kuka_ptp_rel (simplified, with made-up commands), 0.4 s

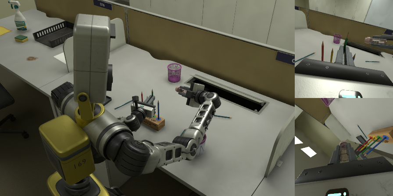R joints 56 -3 -24 48 88 -71 -134, 589 91 203, 6 97 -25, -49 -19 -85, 21. L joints 10 21 -48 121 116 81 69, 463 177 173, 91 41 0, 41 -91 -1, 5. Torso joints 365. Base. Camera -295 -743 1053, 50 63 -59, 77 -64 -4

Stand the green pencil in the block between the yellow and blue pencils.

R: GRIP(12.3)
L: PTP_REL {A1 -0.24, A2 0.03, A3 -0.08, A4 -0.47, A5 -0.31, A6 -0.22, A7 0.63}
L: GRIP(0.0)
